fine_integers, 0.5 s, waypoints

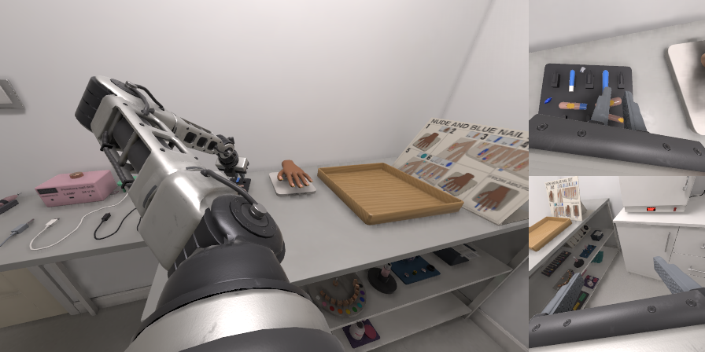R 379 -301 242, 76 49 -42, 55 -84 0, 110. L 95 763 59, 26 55 -79, 90 -44 -1, 19. Base. Head 78 27. Camera 59 89 396, 19 87 -45, 98 -21 0
37901,-30084,24165,-23186,-6901,-14784,11000,9502,76261,5949,-22825,-14091,-7675,1938,0,0,0,13603,4707

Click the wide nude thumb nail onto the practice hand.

37905,-30083,24164,-23185,-6900,-14784,11000,9645,76388,5608,-26448,-10547,-7323,1938,10,0,0,13602,4708
